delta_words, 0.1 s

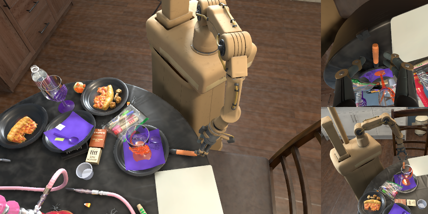R 126 859 388, -35 93 -9, -13 -14 -98, 38, tips 0 -27 122, 10 25 123, -10 26 123. Camera 923, -2 83 56, 100 3 0

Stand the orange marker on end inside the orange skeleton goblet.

R left 3 down 4 near 1 close 2t500501500i500499500m500499500
